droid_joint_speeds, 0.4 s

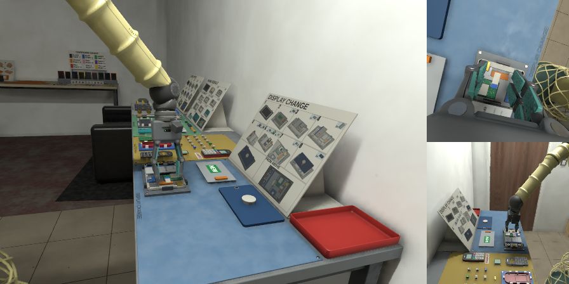R joints 152 -10 26 107 -23 -52 129, 656 5 51, 3 -26 -96, -100 -7 -1, 52. Torso joints 435. Base. Camera 613 -693 354, 23 93 -29, 97 -23 5

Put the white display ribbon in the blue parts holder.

[-0.02, 0.01, 0.00, 0.00, 0.01, 0.02, -0.01, 0.80, 0.000, 0.000, 0.000, 0.000]
